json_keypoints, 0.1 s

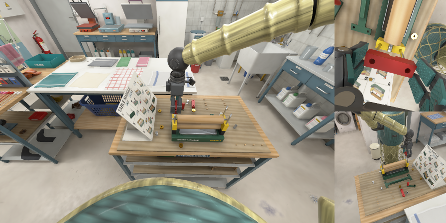R 591 53 269, 0 1 -100, -99 -15 0, 83. Base. Camera 130 14 685, 69 12 -71, 17 -98 0
{"arm": {"points": [590.4, 51.9, 389.4, 641.6, 60.8, 269.6, 539.8, 45.1, 269.2]}, "base": [0.0, 0.0, 0.000]}

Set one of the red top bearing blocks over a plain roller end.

{"arm": {"points": [590.5, 51.7, 383.2, 632.4, 59.1, 263.4, 549.4, 46.3, 263.0]}}
